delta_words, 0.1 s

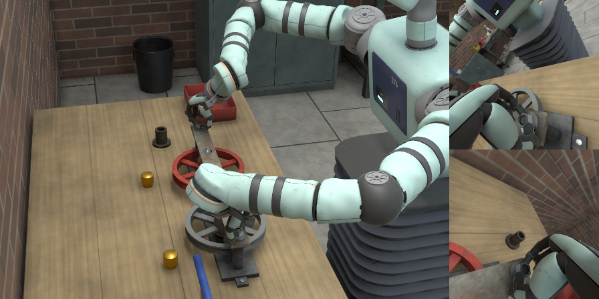R -63 871 1487, -1 100 0, -72 0 69, 7, tips 15 26 90, 15 53 92, 6 38 52. L 31 870 1053, 0 100 0, -43 0 -90, 7, tips 14 -25 90, 15 -53 92, 6 -38 53. Base. Camera 970, 0 53 85, 100 0 0

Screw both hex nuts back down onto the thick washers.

R right 1 ccw 2 open 1t500499500i500501500m500500500 L up 1 ccw 2 open 1t500501500i500499500m500500500 B500500500
